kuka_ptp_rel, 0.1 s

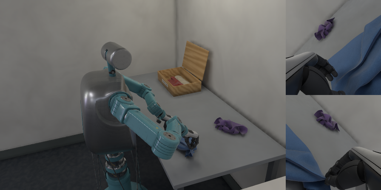R joints 70 70 -91 132 28 -65 78, 422 -266 78, 0 0 -100, 100 0 0, 0, tips 16 41 125, 22 51 126, 6 48 125. L joints 60 10 -91 109 18 -99 93, 392 -26 38, -2 1 -100, -100 -1 2, 36, tips 15 -21 124, 21 -72 125, 4 -72 125. Torso joints 311. Base. Camera -70 -1240 963, 21 87 -44, 96 -27 -8

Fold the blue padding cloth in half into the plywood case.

R: PTP_REL {A1 -0.08, A2 -0.03, A3 -0.04, A4 -0.06, A5 -0.10, A6 0.05, A7 0.04}
R: GRIP(0.4)
L: PTP_REL {A1 -0.50, A2 0.09, A3 -0.34, A4 -0.68, A5 -0.57, A6 0.80, A7 0.04}
